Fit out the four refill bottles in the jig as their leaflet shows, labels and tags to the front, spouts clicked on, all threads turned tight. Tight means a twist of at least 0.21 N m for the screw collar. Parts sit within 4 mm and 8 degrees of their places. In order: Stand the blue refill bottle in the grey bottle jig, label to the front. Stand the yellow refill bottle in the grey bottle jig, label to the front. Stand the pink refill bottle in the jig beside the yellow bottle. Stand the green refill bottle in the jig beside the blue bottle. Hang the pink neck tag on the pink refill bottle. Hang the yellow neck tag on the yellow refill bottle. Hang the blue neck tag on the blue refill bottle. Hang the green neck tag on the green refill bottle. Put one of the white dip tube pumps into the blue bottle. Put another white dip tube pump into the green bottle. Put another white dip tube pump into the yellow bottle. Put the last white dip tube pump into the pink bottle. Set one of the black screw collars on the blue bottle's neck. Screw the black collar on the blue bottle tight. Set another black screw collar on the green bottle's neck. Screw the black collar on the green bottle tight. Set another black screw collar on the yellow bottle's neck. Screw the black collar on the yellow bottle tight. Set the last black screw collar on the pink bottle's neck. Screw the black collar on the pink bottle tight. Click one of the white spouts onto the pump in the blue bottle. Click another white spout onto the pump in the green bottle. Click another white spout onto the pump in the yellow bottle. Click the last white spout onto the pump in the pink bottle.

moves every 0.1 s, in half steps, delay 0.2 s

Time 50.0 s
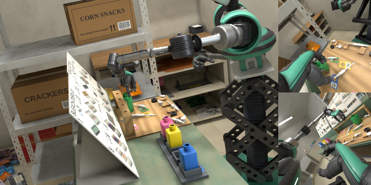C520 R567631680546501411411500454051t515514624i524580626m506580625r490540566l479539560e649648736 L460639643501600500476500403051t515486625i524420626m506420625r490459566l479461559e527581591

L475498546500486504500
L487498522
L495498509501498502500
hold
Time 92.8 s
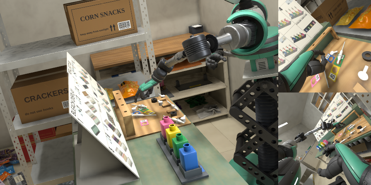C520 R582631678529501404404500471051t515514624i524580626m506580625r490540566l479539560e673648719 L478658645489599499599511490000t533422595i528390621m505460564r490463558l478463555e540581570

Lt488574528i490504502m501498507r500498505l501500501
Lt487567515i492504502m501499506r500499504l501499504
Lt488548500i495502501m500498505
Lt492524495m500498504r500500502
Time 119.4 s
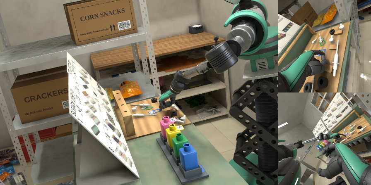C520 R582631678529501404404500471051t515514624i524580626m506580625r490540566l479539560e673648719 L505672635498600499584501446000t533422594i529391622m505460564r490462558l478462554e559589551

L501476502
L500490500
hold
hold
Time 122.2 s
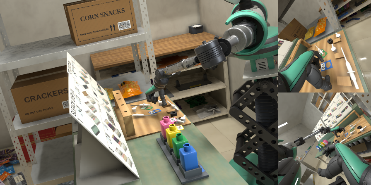C520 R582631678529501404404500471051t515514624i524580626m506580625r490540566l479539560e673648719 L491665643500600498555498416032t516486610i516421612m506457574r490460566l479461559e549586559

L490506506502510499500t500498498i500501500m500500498r500499498l500499498
Lt500500498i500500498m500500501r500500501l500500501
Lt500499499i500501498m500500501r500501500l500501500
Lt500498499i500502498m500500498r500500498l500500499
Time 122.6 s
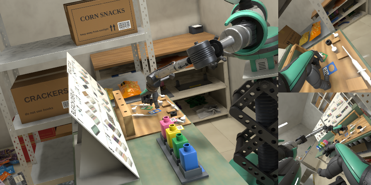C520 R582631678529501404404500471051t515514624i524580626m506580625r490540566l479539560e673648719 L486668646499600498540499408029t515484609i515422611m506456573r490459565l479460559e543587565

Lt500501499i500499499m500500501r500500501l500500501
L502504499t501500500i500500499m500500501r500500501l501500500
L504512500499500503500t501502499i500498499l500500501
L507522502t500501500
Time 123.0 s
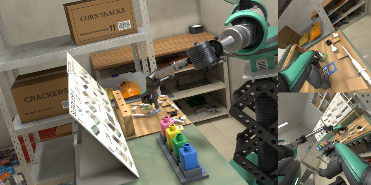C520 R582631678529501404404500471051t515514624i524580626m506580625r490540566l479539560e673648719 L486668646500600499540499408028t516483607i516423608m506457573r491460565l478461559e543587565

L510532503
L507534502
L503528501
L500514500
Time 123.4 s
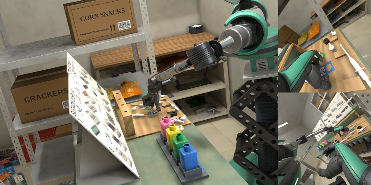C520 R582631678529501404404500471051t515514624i524580626m506580625r490540566l479539560e673648719 L487674647499600498540499408030t516484607i516422607m506456574r491460566l478461559e543589566

hold
L502502499
hold
hold
Lt501494499i500505500
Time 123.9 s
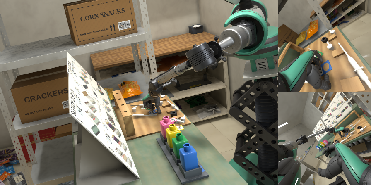C520 R582631678529501404404500471051t515514624i524580626m506580625r490540566l479539560e673648719 L487676647498600498540499408030t515484607i516422607m506456574r491460566l478461559e542590566

hold
hold
Li501505500
Lt500499500
Lt500501500i500504500
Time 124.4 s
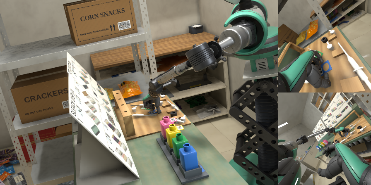C520 R582631679529501404404500471051t515514624i524580626m506580625r490540566l479539560e673648719 L487676647499600498540499408022t516478606i516426607m506456574r491460566l478461559e542590566

Lt500503500i500500501
Lt500501500i500501500m500500499
Lt500496499i500504499m500500497r500500497l501500497
hold
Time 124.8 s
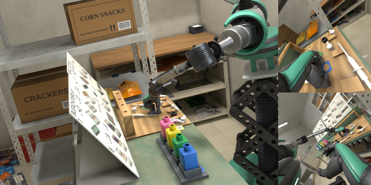C520 R582631679529501404404500471051t515514624i524580626m506580625r490540566l479539560e673648719 L487676647499600498540499408021t516479606i517430607m506456574r491460566l478461559e542590566

Lm500500497
Lm500500497r500500497l500500498
Li501504499m500500497l500500498
L498498501502500499500m500500497r499500497l500499498
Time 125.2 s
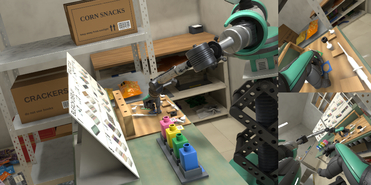C520 R583631678529501404404500471051t515514624i524580626m506580625r490540566l479539560e673648719 L487676647499600498540499408020t516478606i517430607m506456571r491460563l479461556e542590566

L498494501m500500497r499499497l500499498
L500488500
L501480502t500498499m500500497l500499498
L501476502
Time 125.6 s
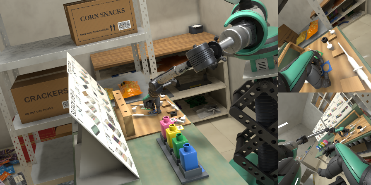C520 R582631678529501404404500471051t515514624i524580626m506580625r490540566l479539560e673648719 L487676647499600499540499408020t517478606i517429608m506456567r490460559l478460554e543590566

L501474497500498500500i500505498m500499499r500499499
L503472490500494500500
L504470473500484500500e524484473
L509468451500470500500e540482459
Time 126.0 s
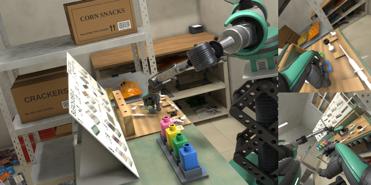C520 R582631679529501404404500471051t515514624i524580626m506580625r490540566l479539560e673648719 L487671646499600499541500409020t517478607i517429608m506456565r490459558l478459552e544588564

L512462422500454500500
L519460400499440498500
L521456384499430498500
L521454380500426500500
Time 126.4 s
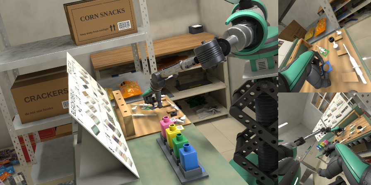C520 R582631679529501404404500471051t515514624i524580626m506580625r490540566l479539560e673648719 L489665637499600499558500418020t517478607i517430607m506455565r490458558l478459552e552586557

L520454376500424500500
L520452376498424501500
L519452374497424499500e596518475
L519454374497426499500e586524483
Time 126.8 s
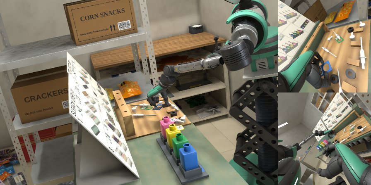C520 R582631678529501404404500471051t515514624i524580626m506580625r490540566l479539560e673648719 L494655610499600499593501463020t517478607i517430607m506455565r490458558l478459552e579588542

L521458373499426498500
L521462373499424498500
L522468371499424498500
L522478371497426499500
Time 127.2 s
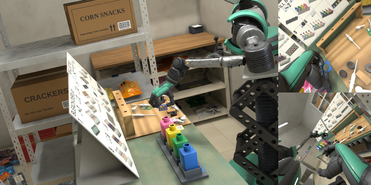C520 R582631678529501404404500471051t515514624i524580626m506580625r490540566l479539560e673648719 L499646585499600499599501514020t517478607i517430607m506455565r490458558l478459552e595592540

L522488366497426499500e533508502
L522494366499424498500e522512502
L522498365499424498500e512512502
L522500365499424498500
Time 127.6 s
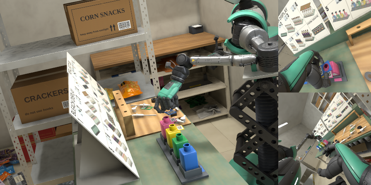C520 R582631679529501404404500471051t515514624i524580626m506580625r490540566l479539560e673648719 L503642562499600499583501556020t517478607i517430607m506455565r490458558l478459552e602593540

L524500364499424498500
L524500366499424498500
L523500368497426499500
L523502373497430499500e466500501
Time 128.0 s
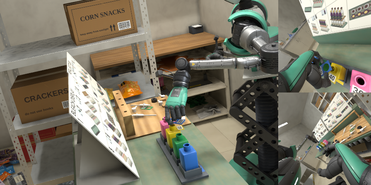C520 R582631678529501404404500471051t515514624i524580626m506580625r490540566l479539560e673648719 L508642536500600500543500590020t517478607i517430607m506455565r490458558l478459552e603594540

L520506387499438498500
L514512411499450498500
L511514440499466498500
L506514465498480501500
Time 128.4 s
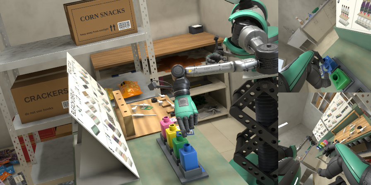C520 R582631678529501404404500471051t515514624i524580626m506580625r490540566l479539560e673648719 L513643511500600500496500600020t517478607i517430607m506455565r490458558l478459552e598594540

L501510487
L500504496
L500500500499500498500
hold
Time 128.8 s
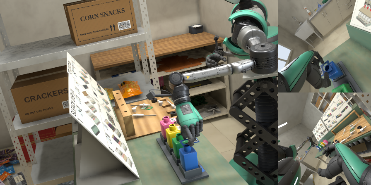C520 R582631678529501404404500471051t515514624i524580626m506580625r490540566l479539560e673648719 L515645502500600500479500598020t517478607i517430607m506455565r490458558l478459552e594593540

hold
hold
hold
L500502500
L500504500t498498499r500499500
